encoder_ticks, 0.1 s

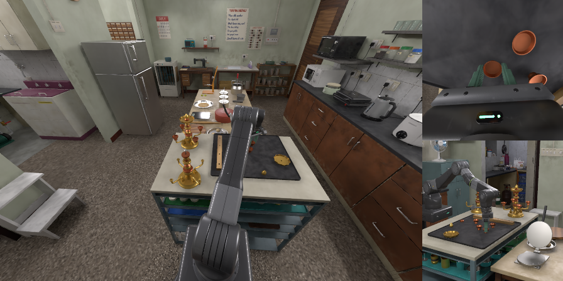R joints 14 71 34 0 75 -44, 749 -237 30, -1 0 -100, -51 86 1, 40. Torso joints 505. Base. Camera -80 5 679, 79 6 -62, 7 -100 0
2206,2851,2437,2050,2907,1543,40,505,0,0,2048

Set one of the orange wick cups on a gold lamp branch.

2203,2814,2431,2050,2948,1546,30,505,0,0,2048
